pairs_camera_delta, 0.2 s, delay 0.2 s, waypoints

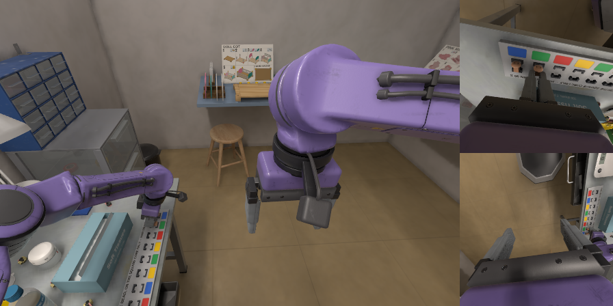R 86 106 345, 0 80 60, -100 4 -6, 94. L -272 235 740, -30 77 56, 5 60 -80, 9. Base. Camera 668, 0 -80 -60

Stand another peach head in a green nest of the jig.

R: position x=+1 y=+0 z=-1 | L: position x=+0 y=+1 z=+0 rotation rx=+0.0 ry=-0.3 rz=+0.4 grip=+11 | base forward=+0 left=+0 turn_left=+0.0
